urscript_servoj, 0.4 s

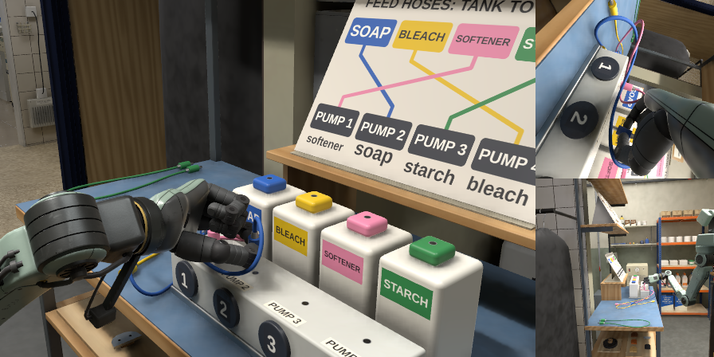R joints 4 19 108 68 -82 -123, 672 179 122, 83 44 -34, -44 89 9, 2, tips 24 41 129, 24 70 131, 8 54 76, -14 51 67. Torso joints 546. Base. Camera 904 -453 443, -31 89 -32, 94 33 0
servoj([0.0662, 0.3362, 1.8886, 1.1809, -1.4350, -2.1398])
rq_move(251)
set_thumb([0.024, 0.041, 0.129])
set_index([0.024, 0.070, 0.131])
set_middle([0.008, 0.054, 0.076])
set_ring([-0.014, 0.051, 0.067])
set_torso([0.546])
set_base([0.000, 0.000, 0.0000])

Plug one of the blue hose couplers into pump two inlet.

servoj([0.0657, 0.3357, 1.8882, 1.1803, -1.4339, -2.1440])
rq_move(255)
set_thumb([0.025, 0.063, 0.116])
set_index([0.029, 0.048, 0.117])
set_middle([0.008, 0.053, 0.076])
set_base([0.000, 0.000, 0.0001])
